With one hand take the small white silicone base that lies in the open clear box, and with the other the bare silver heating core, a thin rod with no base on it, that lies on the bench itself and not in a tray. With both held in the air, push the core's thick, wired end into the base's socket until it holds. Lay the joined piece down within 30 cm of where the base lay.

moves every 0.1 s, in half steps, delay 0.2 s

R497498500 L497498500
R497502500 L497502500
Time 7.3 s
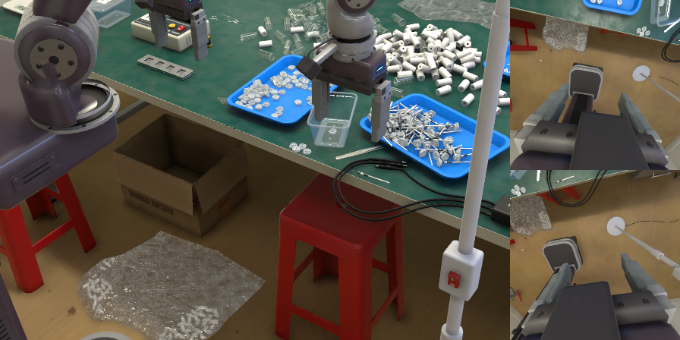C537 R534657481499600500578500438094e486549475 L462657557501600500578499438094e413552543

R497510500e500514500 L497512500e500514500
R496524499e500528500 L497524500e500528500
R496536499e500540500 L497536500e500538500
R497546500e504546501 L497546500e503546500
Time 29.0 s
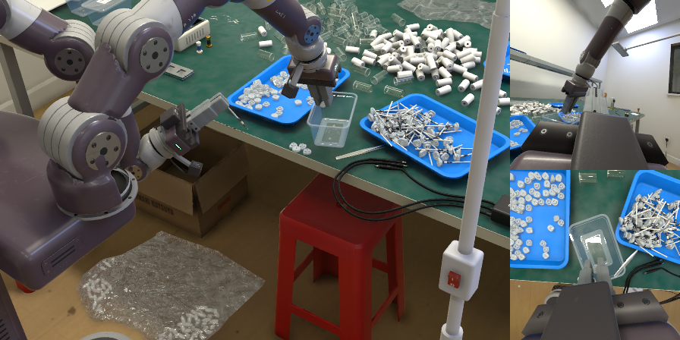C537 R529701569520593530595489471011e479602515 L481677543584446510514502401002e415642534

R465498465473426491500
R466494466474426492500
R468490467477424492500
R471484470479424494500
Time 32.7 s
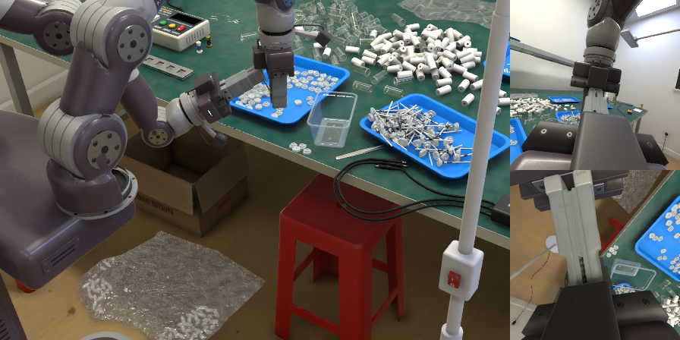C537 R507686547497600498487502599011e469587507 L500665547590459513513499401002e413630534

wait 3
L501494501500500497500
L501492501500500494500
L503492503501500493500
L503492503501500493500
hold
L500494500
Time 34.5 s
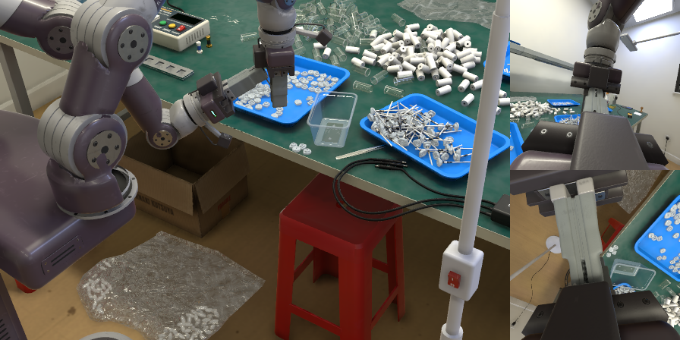C537 R507686547497600498487502599011e469587507 L501664547589456512513499401002e414632535

L503490500
L503490500
hold
hold
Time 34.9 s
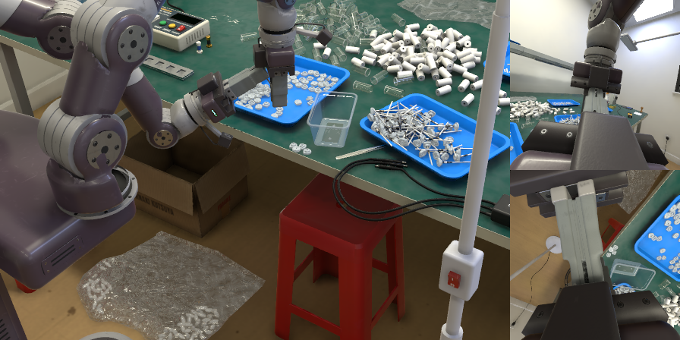C537 R507685547496600498487501599011e470587507 L502664547589456512513499401002e414632535

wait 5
L499494499498500496500
L496498499500500494500
L496500499501500493500
L494502500501500493500
L493502499
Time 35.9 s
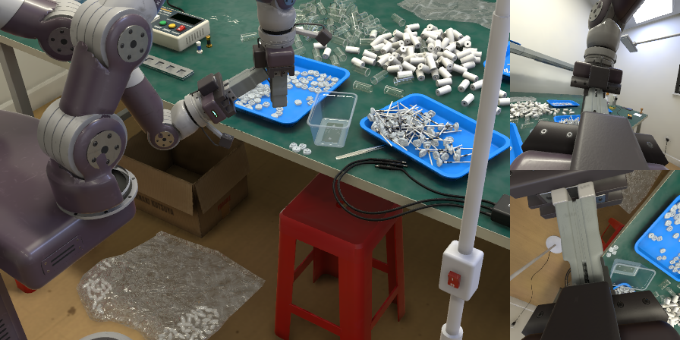C537 R507686547497600498487502599011e469587507 L502664547588454513513499401002e415634535

hold
L496500499
hold
hold
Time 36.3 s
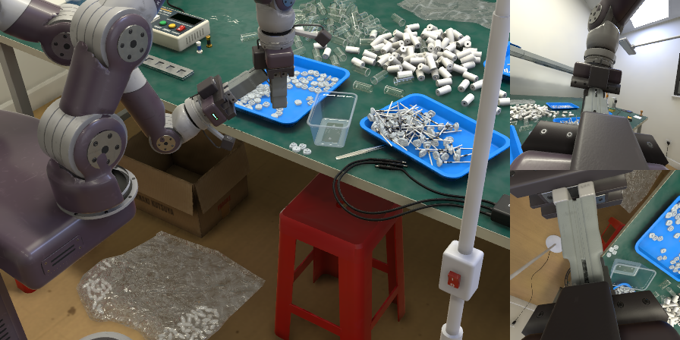C537 R507686547497600498487502599011e469587507 L501665547587452512513499401002e415635535

L497500500
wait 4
L499500499
L500502500
L500502500
L499502501
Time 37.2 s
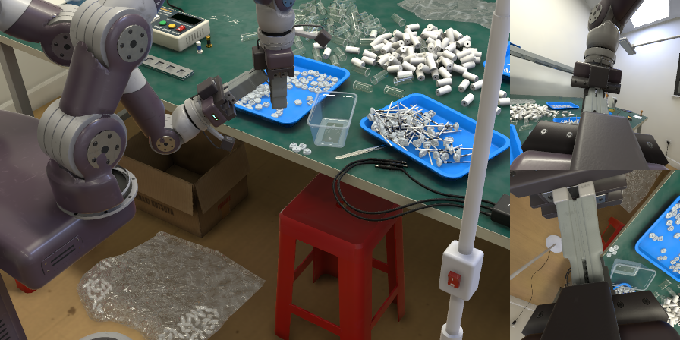C537 R507686547498600498487502599011e469587507 L501665547587452512513499401002e415636535

L500502500500500503500
L501502501500500506500
L503502500500500506500
hold
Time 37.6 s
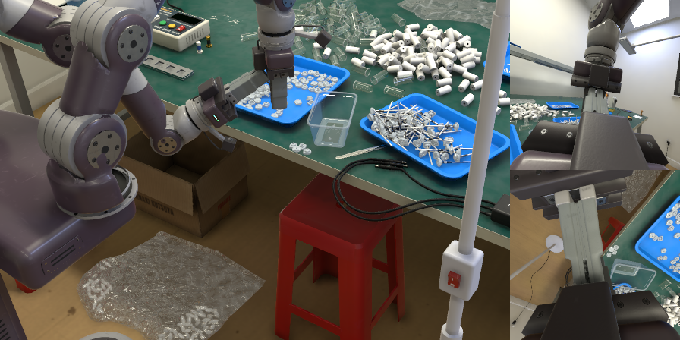C537 R507687547498600498487502599011e469587507 L502666547587452512513499401002e415635535

hold
L497500500499500501500
hold
hold
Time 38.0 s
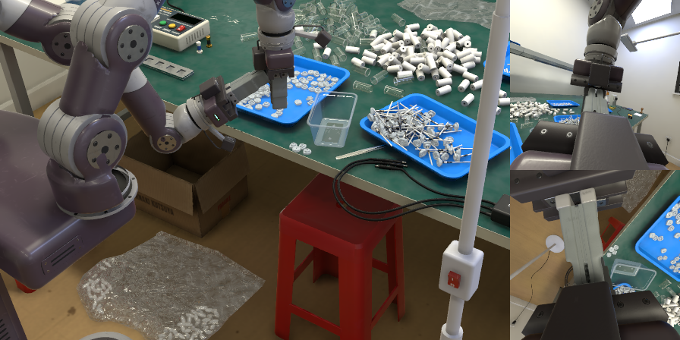C537 R507686547498600498487502599011e469587507 L502666547588454512513499401002e415635535

L499504499
L500506500
L500508500
L500510500
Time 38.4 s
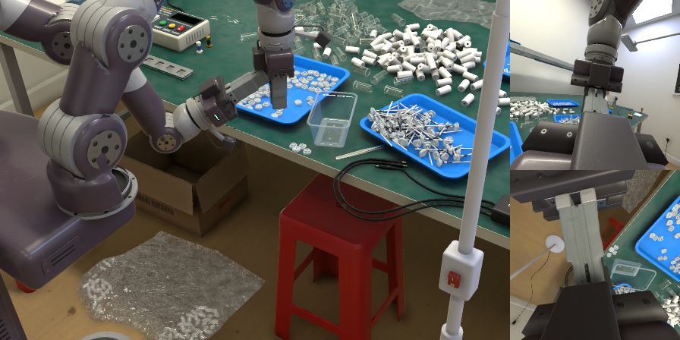C537 R507687547498600498487502599011e470587508 L502666547588454513513498401002e415635535

L500510500
L500510500
hold
L500506500
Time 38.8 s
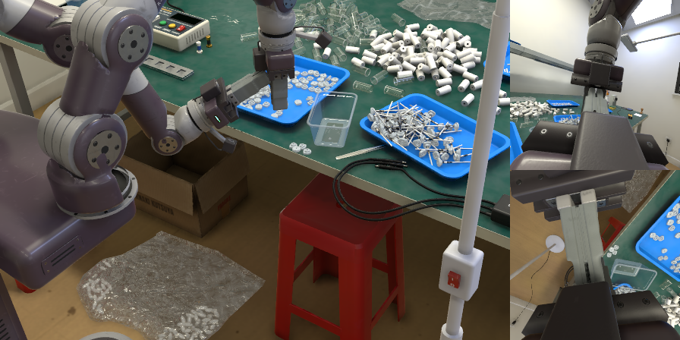C537 R507687547498600498487502599011e470587508 L503667548588453513513498401002e416636535

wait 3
L500502500
L497498500
L496494499
L496494499
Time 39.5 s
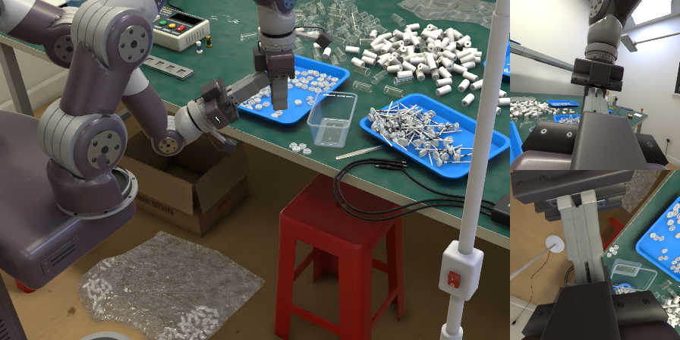C537 R507687547497600498487502599011e470587508 L503667548588454513513498401002e416636535

hold
L497498500
hold
hold
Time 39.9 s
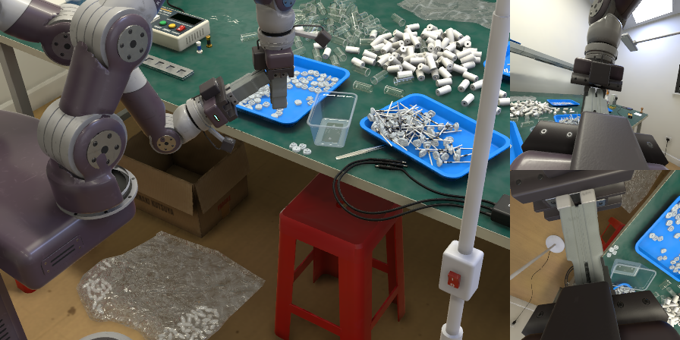C537 R507686547497600498487502599011e469587507 L502666547588454513513498401002e415635535

hold
R497496500500500500521
hold
hold
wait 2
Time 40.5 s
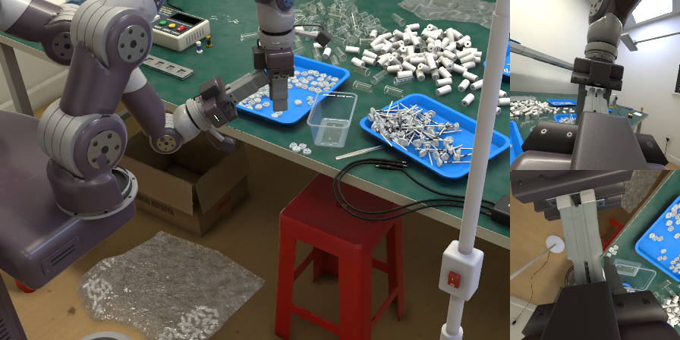C537 R507686547497600498487502599032e469587507 L502666547588455513513498401002e415635535

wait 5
R497494500 L494498500
R499488499 L490502499
R497474497 L481506496
R498466493 L472510495499500501500
R501466482 L460520499486504509500
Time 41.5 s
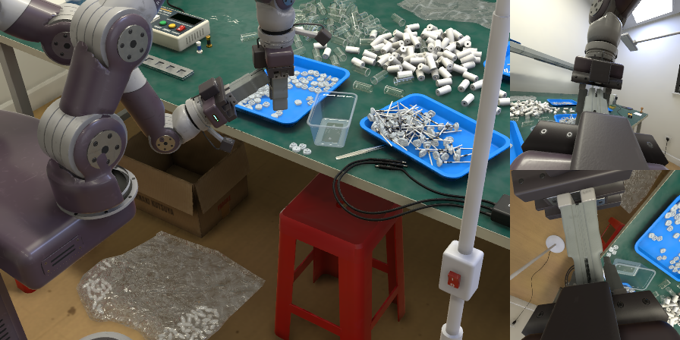C537 R507685547497600498487502599032e469586507 L501667547588455513513498401002e415635535

R506476467 L454532506471508519500
R508486459 L455536519457508531500
R511492456 L460538528449504537500
R511494456499500499500 L469538537445500539500
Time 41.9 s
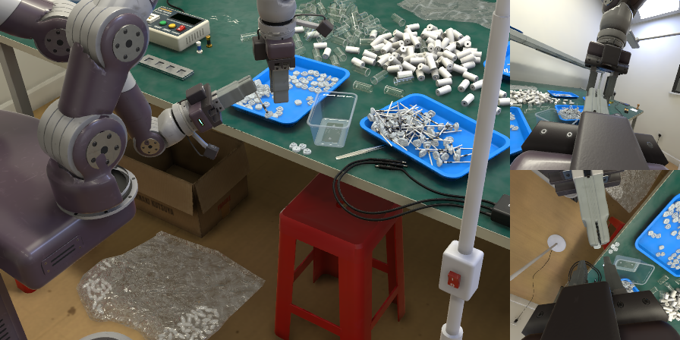C537 R508679542497600498487501599032e468582502 L493673548593466515511486402002e410629535

R510496457 L475536542442494539500
R509496464 L480534545442490539500
R503498473 L480532545443486538500
R501498484 L480530542443482535500
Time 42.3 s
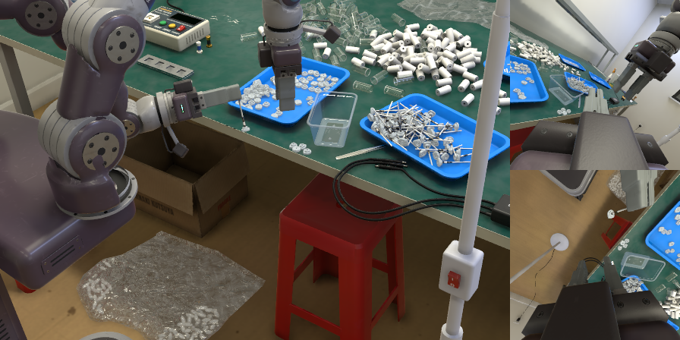C537 R511678533498600498487502599032e468580497 L487681556597500522520452414002e404616537

L479528540443478535500
L479528540445474536500
L477526539446472535500
L477526539447468533500
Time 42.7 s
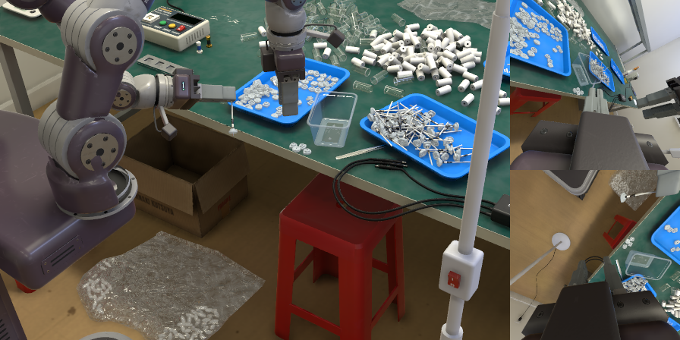C537 R511678530498600498487502599032e468580496 L484687565590534528544430444002e401605540

L477526536450466533500
L477526536452462532500
L476524535454460531500
L478518529464466527500
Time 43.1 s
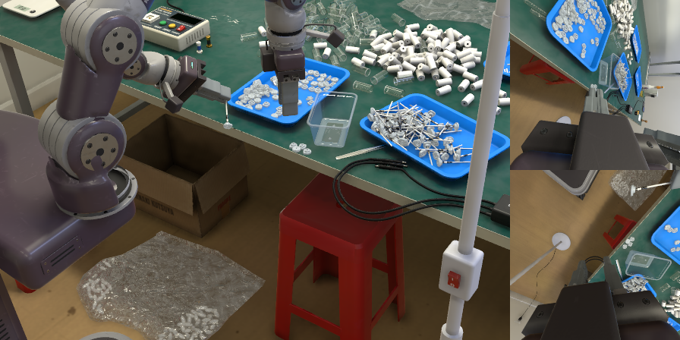C537 R511678530498600498487502599032e468580496 L480693573572564527569429484002e401600543

L482514522474474519500
Re501502501 L485512519479476516500e535482524
L487508517481478515500
L489508515484482515500
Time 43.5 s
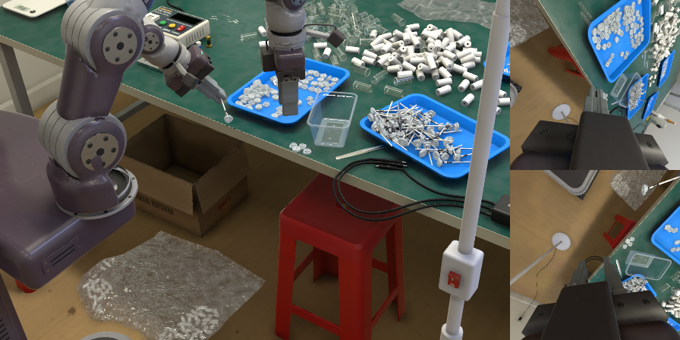C537 R511678530498600498487502599032e468580496 L476697578554581524580442518002e405598547

L489508512488486510500
L490506507489488509500
L492504509492486509500
L490504510492486509500
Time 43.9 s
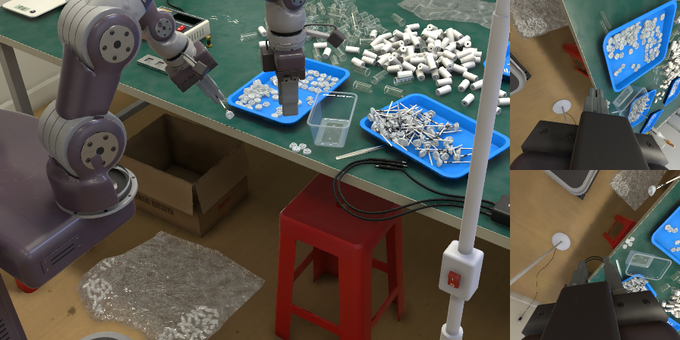C537 R511678530498600498487502599032e468580496 L474699581543588519581453534002e411594552

L492504512492486509500
L492504512490486507500
L489510517484478515500
L484518526475464524500
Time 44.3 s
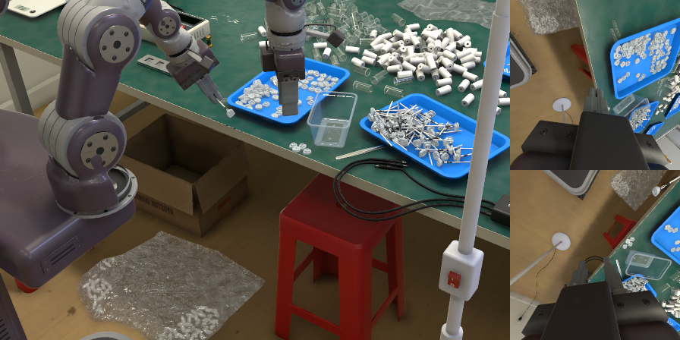C537 R511678530498600498487502599032e468580496 L473701583535592517580461545002e413595554

L484530535470454532500
L490536537469450534500
L507548534477460528500
L525560532487474517500
